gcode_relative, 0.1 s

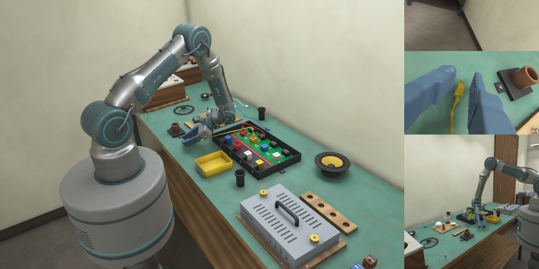R 456 118 40, -38 73 -56, 79 58 21, 24. Base. Camera -368 -791 784, 62 60 -51, 65 -75 -10

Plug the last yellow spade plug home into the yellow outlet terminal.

G91 G1 X-0.4 Y1.6 Z-5.3 A0.2 B0.3 C0.3 S21.2
